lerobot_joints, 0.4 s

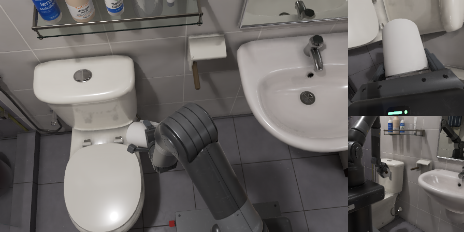R joints 60 44 5 131 18 -42 -85, 325 -478 284, 24 -68 -69, 4 -70 71, 89. Camera 261 -33 1511, -3 -38 -92, -99 10 -1
{"j1.pos": 60.2, "j2.pos": 43.6, "j3.pos": 4.7, "j4.pos": 131.2, "j5.pos": 18.1, "j6.pos": -42.1, "j7.pos": -85.2, "grip.pos": 81}

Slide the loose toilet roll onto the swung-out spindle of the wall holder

{"j1.pos": 72.4, "j2.pos": 40.4, "j3.pos": 10.7, "j4.pos": 135.4, "j5.pos": 19.0, "j6.pos": -44.2, "j7.pos": -68.8, "grip.pos": 78}
